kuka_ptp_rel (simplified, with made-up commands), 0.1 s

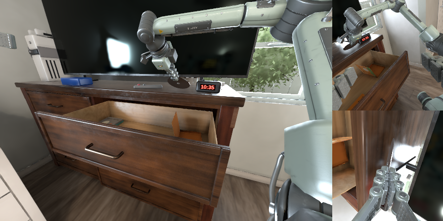R joints -22 139 42 102 -99 100 9, 556 -415 357, 35 -74 -58, 24 -52 82, 0. L joints 75 32 -21 97 -48 85 -25, 434 46 435, -26 -94 -20, -96 27 -3, 116. Torso joints 236. Camera 143 -55 389, 75 -56 -35, -60 -80 0

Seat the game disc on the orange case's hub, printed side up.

R: PTP_REL {A1 0.85, A2 1.34, A3 1.36, A4 0.98, A5 2.76, A6 2.24, A7 2.44}
L: PTP_REL {A1 0.14, A2 -0.01, A3 0.02, A4 -0.15, A5 0.05, A6 0.06, A7 0.04}
SET_torso({t1 -1.1})
